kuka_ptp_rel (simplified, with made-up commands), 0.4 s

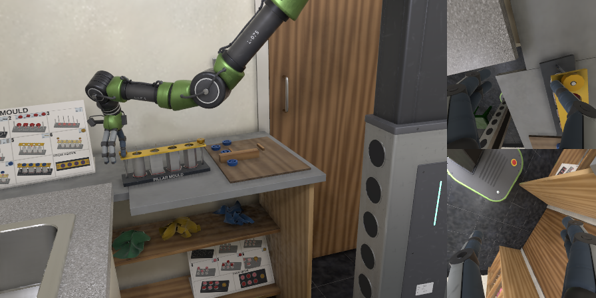R joints -37 -42 129 -4 -109 -2, 179 -158 904, 26 16 -95, 72 62 30, 126, tips 0 -75 146, 12 74 147, -12 74 147. L joints 67 36 62 29 -92 101, 345 761 993, -17 5 -98, 95 -25 -18, 99, tips 0 58 146, 12 -58 147, -12 -58 147. Torso joints 757. Base. Camera -814 583 1384, 93 -14 -33, -17 -98 -6

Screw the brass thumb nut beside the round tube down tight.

R: PTP_REL {A1 -0.17, A2 0.07, A3 -0.02, A4 0.05, A5 -0.08, A6 0.17}
L: PTP_REL {A1 0.25, A2 2.38, A3 -4.14, A4 0.01, A5 1.39, A6 -1.07}
L: GRIP(99.2)
